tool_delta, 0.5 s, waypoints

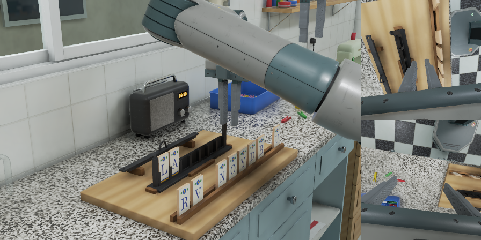R 410 193 1451, 0 100 0, -58 0 -82, 128. L 125 381 1179, 0 100 -1, 81 0 -59, 22. Base. Camera 531, -1 30 95, 100 2 0

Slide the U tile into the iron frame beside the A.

R500500500 L658564514500501500500 B500500500
